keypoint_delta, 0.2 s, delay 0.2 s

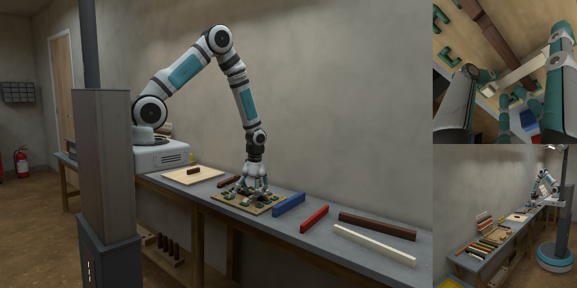R 164 435 1093, -1 100 1, 71 2 -70, 36, tips 0 -28 145, 101 -33 139, 15 19 145, -16 20 146, -96 -31 142. Base. Camera 484, 0 19 98, 100 -1 0

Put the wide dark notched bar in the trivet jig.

R484457551483499513518499485t500491501i512497490m507510501r494510501l484495488
